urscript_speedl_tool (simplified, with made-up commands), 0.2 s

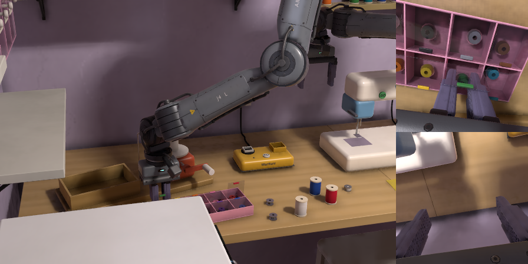R 380 543 1681, 0 100 0, -98 0 -22, 94. L -103 712 1207, 0 100 0, -94 0 -33, 19. Base. Camera 748, 0 39 92, 100 1 0

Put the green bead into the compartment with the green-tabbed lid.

right: speedl(in_tool([0.000, 0.000, 0.000, 0.00, 0.00, 0.00]), a=5)
right: rq_move(0)
left: speedl(in_tool([0.000, -0.001, 0.054, 0.00, 0.00, 0.00]), a=5)
left: rq_move(231)
set_base([0.000, 0.000, 0.00])
